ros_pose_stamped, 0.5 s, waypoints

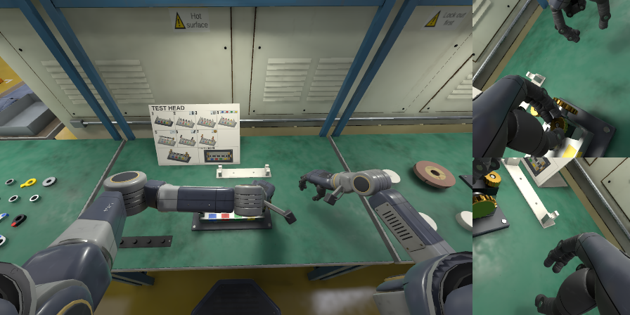R 446 -291 113, 0 0 -100, 86 50 0, 40, tips 15 20 124, 24 74 126, 6 74 126, -10 40 66, -21 39 60. L 394 -106 129, 0 0 -100, -86 51 0, 14, tips 15 -32 124, 23 -60 125, 6 -62 125, -10 -40 66, -21 -39 60. Base. Camera 111 -3 710, 66 -1 -75, -2 -100 0
right_pose: {position: {x: 0.4462, y: -0.2909, z: 0.1126}, orientation: {x: -0.498, y: -0.867, z: 0.000, w: 0.002}}
right_gripper: {position: 0.0397}
right_thumb: {thumb_x: 0.0149, thumb_y: 0.0197, thumb_z: 0.1242}
right_index: {index_x: 0.0239, index_y: 0.0743, index_z: 0.1255}
right_middle: {middle_x: 0.0060, middle_y: 0.0743, middle_z: 0.1256}
right_ring: {ring_x: -0.0098, ring_y: 0.0400, ring_z: 0.0661}
right_little: {little_x: -0.0210, little_y: 0.0394, little_z: 0.0598}
left_pose: {position: {x: 0.3943, y: -0.1056, z: 0.1294}, orientation: {x: -0.494, y: 0.870, z: -0.001, w: 0.000}}
left_gripper: {position: 0.0135}
left_thumb: {thumb_x: 0.0153, thumb_y: -0.0323, thumb_z: 0.1242}
left_index: {index_x: 0.0233, index_y: -0.0602, index_z: 0.1252}
left_middle: {middle_x: 0.0060, middle_y: -0.0615, middle_z: 0.1252}
left_ring: {ring_x: -0.0095, ring_y: -0.0404, ring_z: 0.0660}
left_little: {little_x: -0.0214, little_y: -0.0391, little_z: 0.0597}
base: {forward: 0.0000, left: 0.0000, turn_left: 0.000}

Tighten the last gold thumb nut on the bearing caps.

right_pose: {position: {x: 0.4459, y: -0.2904, z: 0.1128}, orientation: {x: -0.498, y: -0.867, z: 0.001, w: 0.002}}
right_thumb: {thumb_x: 0.0152, thumb_y: 0.0198, thumb_z: 0.1249}
right_index: {index_x: 0.0232, index_y: 0.0737, index_z: 0.1255}
right_middle: {middle_x: 0.0059, middle_y: 0.0740, middle_z: 0.1255}
right_little: {little_x: -0.0216, little_y: 0.0394, little_z: 0.0593}
left_pose: {position: {x: 0.3938, y: -0.1050, z: 0.1139}, orientation: {x: -0.477, y: 0.879, z: 0.002, w: -0.001}}
left_gripper: {position: 0.0000}
left_thumb: {thumb_x: 0.0163, thumb_y: -0.0427, thumb_z: 0.1213}
left_index: {index_x: 0.0230, index_y: -0.0565, index_z: 0.1244}
left_middle: {middle_x: 0.0060, middle_y: -0.0562, middle_z: 0.1231}
left_ring: {ring_x: -0.0105, ring_y: -0.0404, ring_z: 0.0619}
left_little: {little_x: -0.0206, little_y: -0.0401, little_z: 0.0564}
base: {forward: 0.0000, left: 0.0001, turn_left: 0.000}
